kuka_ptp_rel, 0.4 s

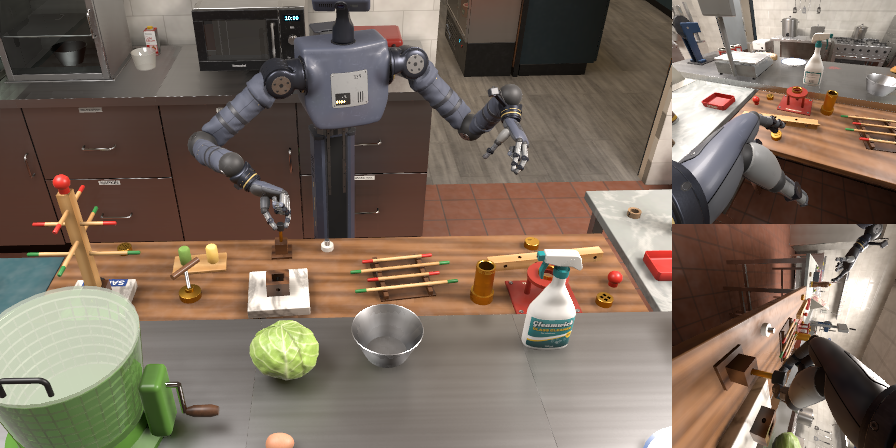R joints -4 54 8 114 -92 55 82, 511 -327 100, 77 0 -64, 0 100 0, 7, tips 15 31 124, 15 62 125, 7 45 63, -10 43 56, -22 42 50. L joints 13 40 20 117 59 -83 39, 519 348 192, 24 -57 -79, -95 -31 -7, 96, tips 15 12 123, 24 -105 124, 6 -106 125, -10 -40 67, -22 -39 60. Torso joints 715. Base. Camera 1970 -561 1127, -79 22 -57, 27 96 -2

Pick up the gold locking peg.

R: PTP_REL {A1 2.37, A2 2.76, A3 1.27, A4 1.76, A5 1.32, A6 1.95, A7 4.19}
R: GRIP(0.0)
